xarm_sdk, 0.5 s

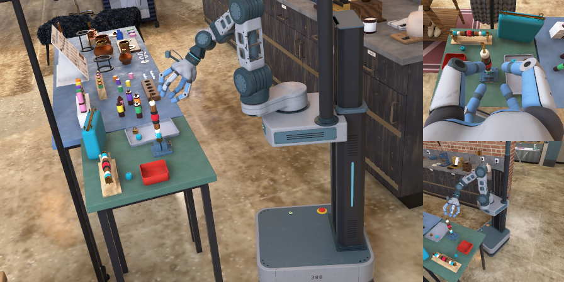R 546 2 233, 67 23 -71, -24 -83 -50, 54, tips 0 -36 158, 36 0 158, 0 37 158, -36 0 157. Base. Camera 174 1872 1013, 10 -87 -47, -99 -5 -12
arm.set_servo_cartesian([545.6, 2.0, 232.9, -144.8, -30.2, -35.3])
arm.set_gripper_position(287)
arm.move_thumb(0.0, -36.3, 157.7)
arm.move_index(36.2, 0.0, 157.5)
arm.move_middle(0.0, 36.9, 157.6)
arm.move_ring(-36.5, 0.0, 157.5)
base.move(0.0, 0.0, 0.0)

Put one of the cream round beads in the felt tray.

arm.set_servo_cartesian([607.6, 46.7, 242.3, -144.7, -29.9, -38.2])
arm.set_gripper_position(289)
arm.move_thumb(0.0, -36.5, 157.8)
arm.move_index(36.6, 0.0, 157.6)
arm.move_middle(0.0, 37.3, 157.7)
arm.move_ring(-36.4, 0.0, 157.5)
base.move(0.1, 0.0, 0.0)
